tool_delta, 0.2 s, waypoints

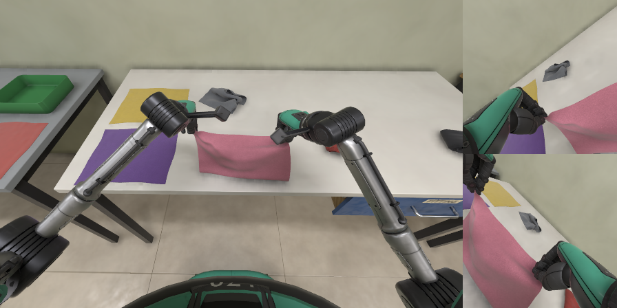R 145 416 375, -4 99 16, -23 -16 96, 0, tips 15 45 123, 22 49 125, 3 51 126, -13 47 121, -27 49 110. L -113 400 397, -1 99 17, 8 17 -98, 0, tips 14 -46 123, 22 -51 126, 5 -46 124, -12 -47 122, -27 -49 109. Base. Head 0 49. Camera 1359, 0 79 61, 100 0 0

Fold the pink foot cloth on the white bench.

R495515512506499501500t506532481i497479489m502488493r500500500l500500500 L503483515494501501500t506466480i497524488m500508495r500500500l500500500 B500500500
